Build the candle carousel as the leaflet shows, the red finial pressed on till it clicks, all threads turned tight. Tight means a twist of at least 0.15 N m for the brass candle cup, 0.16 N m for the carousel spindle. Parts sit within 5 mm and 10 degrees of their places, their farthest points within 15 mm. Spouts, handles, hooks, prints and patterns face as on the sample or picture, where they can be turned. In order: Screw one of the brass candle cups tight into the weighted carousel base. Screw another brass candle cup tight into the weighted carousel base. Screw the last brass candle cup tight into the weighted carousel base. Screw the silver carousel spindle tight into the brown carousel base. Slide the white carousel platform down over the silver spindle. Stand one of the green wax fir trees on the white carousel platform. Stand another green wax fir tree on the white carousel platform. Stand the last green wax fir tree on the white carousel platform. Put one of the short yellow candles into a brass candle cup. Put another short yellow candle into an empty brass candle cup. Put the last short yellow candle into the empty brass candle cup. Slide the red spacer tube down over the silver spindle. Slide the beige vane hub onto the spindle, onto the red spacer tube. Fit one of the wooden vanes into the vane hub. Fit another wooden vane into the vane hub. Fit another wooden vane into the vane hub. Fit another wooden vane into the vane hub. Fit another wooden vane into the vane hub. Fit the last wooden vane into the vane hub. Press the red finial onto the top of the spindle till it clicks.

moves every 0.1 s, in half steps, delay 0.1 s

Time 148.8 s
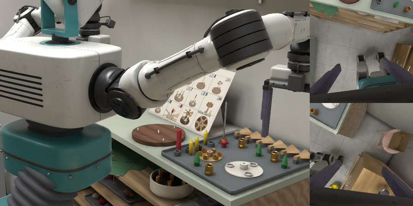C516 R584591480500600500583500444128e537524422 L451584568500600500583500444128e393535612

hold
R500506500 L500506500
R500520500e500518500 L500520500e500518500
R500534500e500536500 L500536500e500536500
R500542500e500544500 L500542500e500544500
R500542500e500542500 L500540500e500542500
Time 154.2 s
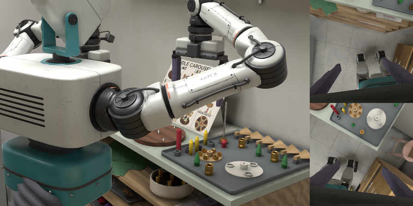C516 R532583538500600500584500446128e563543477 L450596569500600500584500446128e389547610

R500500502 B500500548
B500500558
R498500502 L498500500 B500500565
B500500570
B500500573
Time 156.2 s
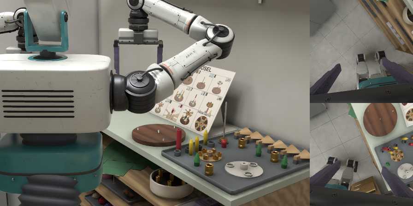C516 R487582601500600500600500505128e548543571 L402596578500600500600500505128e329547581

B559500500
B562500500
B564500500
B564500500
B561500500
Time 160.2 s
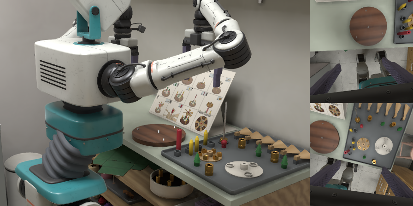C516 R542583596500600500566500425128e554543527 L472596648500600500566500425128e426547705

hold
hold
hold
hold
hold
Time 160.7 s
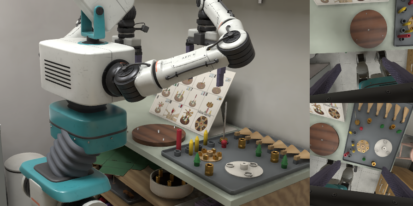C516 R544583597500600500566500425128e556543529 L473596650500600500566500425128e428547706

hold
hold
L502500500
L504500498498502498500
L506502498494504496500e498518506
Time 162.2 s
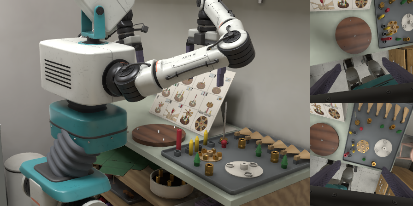C516 R544583597500600500566500425128e556543529 L482597650520595477555470422128e423573712

L518504527487496483500e470568502
L516506533489494481500e470568496
L514510541491492481500e460568494
L511514549493490482500e457564491
L505516556495486484500e455562487
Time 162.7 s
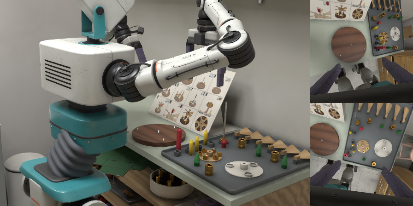C516 R544583597500600500566500425128e556543529 L486598658536588469552453429128e416588711

L500520562499484486500e453560483
L492526571501482488500e445554479
L484530575503480490500e441548478
L477532578506480492500e438542476
L469534580510478495500e438536474
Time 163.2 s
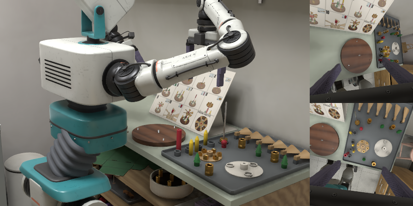C516 R544583597500600500566500425128e556543529 L484605678553581476556445439128e397607705

L459534581512478499500e438528472
L451536581514478501500e438522470
L445536579516480505500e438516472
L440534576516480507500e442508473
L436530572519482509500e444502473
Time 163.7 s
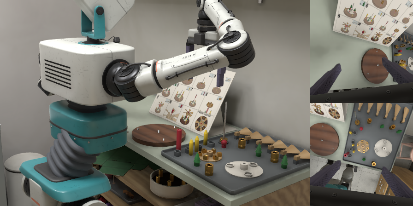C516 R544583597500600500566500425128e556543529 L471615701556583497568452445128e380613696

L432524568519484511500e446494475
L430520562519484513500e448492475
L429518558519486515500e453488477
L431512552519488515500e457486481
L435506548519490515500e459482482
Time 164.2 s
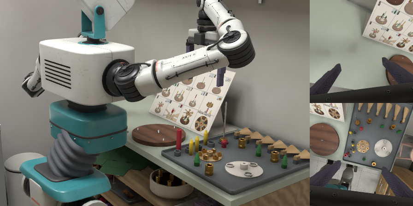C516 R544583597500600500566500425128e556543529 L452621719546587519580469448128e366611689

L440504542517490515500e465478486
L444500535517492515500e471478488
L450498531515494515500e473482490
L456496529513496513500e477482491
L461494524511496511500e479484491
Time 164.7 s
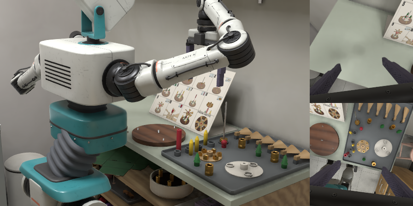C516 R544583597500600500566500425128e556543529 L437621729532588536586488451128e357606686

L467494520511496509500e484486493
L473496514509498510500e488488495
L481496511506498508500e490490497
L487496509e494492498
L492498504502500502500
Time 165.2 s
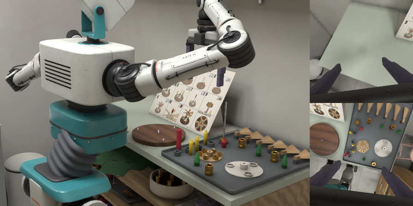C516 R544583597500600500566500425128e556543529 L429619734525587543588499452128e354604684

hold
hold
R512508499500496500500e498496494
R528518500500492500500e497498488
R548530501500488500500e501512488
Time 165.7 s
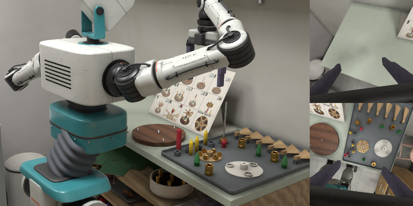C516 R545583597500600500567500426128e556543528 L428619734524587544588500452128e354603684

R568540502500484500460e507526490
R580550499500480500460e510532491
R586554499500478498460e510532495
R588554501500478498500e508528498
R588554501500478498460
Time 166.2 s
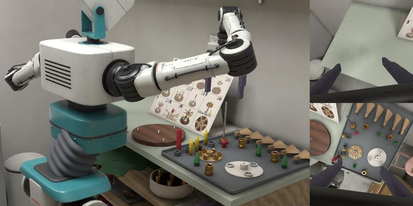C516 R566596597500600500580500440096e558551526 L429619734524587544588500452128e354604684

R588554501502478498460
R588554501502478498474
R588554503500478498500
R586554503500476498500
R586556501500478498500
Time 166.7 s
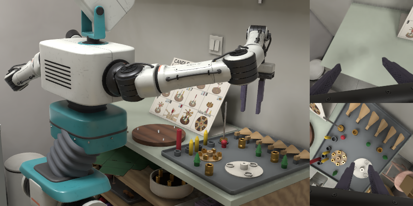C516 R588610597499600500590501456041e560556529 L429619734524587544588500452128e354604684

R582562501502480498500
R570572504502482498500e508520532
R556582503500484498500
R538584504500490498500
R522582503502496498500
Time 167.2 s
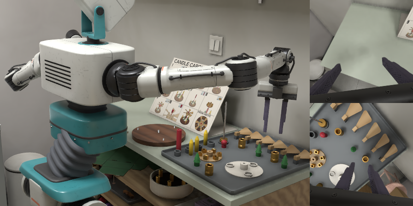C516 R609631597499600499597501474041e563565540 L429619734524587544588500452128e354604684

R510562503502498498500
R502540502
R500518502
R500504500
hold
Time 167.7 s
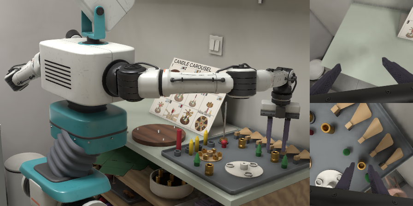C516 R611644598500600500597500476041e564569540 L429619734524587544588500452128e354604684

R500500500
R500502500
R500510500
R500518502
R500526502
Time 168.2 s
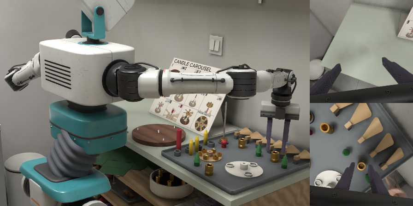C516 R611645598500600500597500476041e564569540 L429619734524587544588500452128e354604684

R500530500
R500526500
R500520500
Re502498502
hold
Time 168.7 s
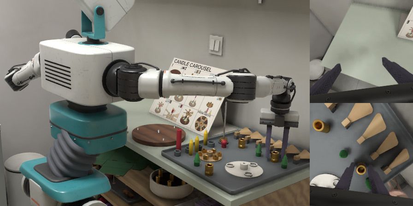C516 R611652598500600500597500476041e564572541 L429619734524587544588500452128e354603684

hold
R500500500500500500497
hold
hold
R500500500500500500497
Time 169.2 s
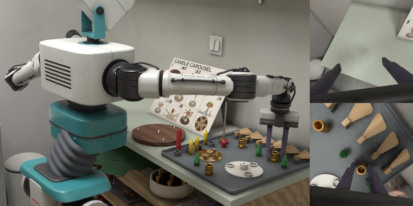C516 R611652598500600500597500476038e564572541 L429619734524587544588500452128e354603684

hold
R500500500500500500497
hold
R500500500500500500497
hold
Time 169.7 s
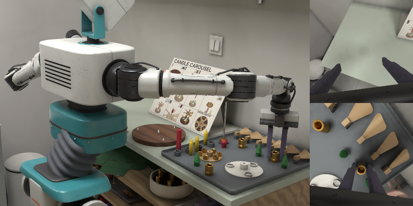C516 R611652598500600500597500476029e564572541 L429619734524587544588500452128e354603684

R500500500500500500497
hold
R500500500500500500497
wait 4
R500488500
R500472500
R498452502500498500500
R494440504500494500500
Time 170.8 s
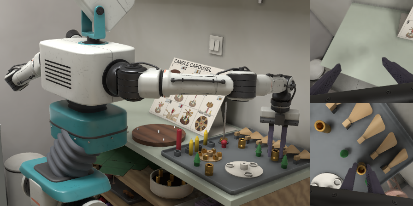C516 R611648598500600500597500476028e564570540 L429619734524587544588500452128e354603684

R475434514500478500500
R451436525500460500500e497470490
R430456536500442500500e498472494
R417480545498430500500
R411492549498424500500
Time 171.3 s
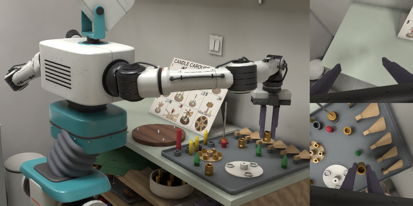C516 R599633604500600500599500512028e563563539 L428619734524587544588500452128e354603684

R411492553500424502500
R413492555500424502500
R417492557500422502500e500492534
R417492559500422502500e499488542
R420490561500422502500
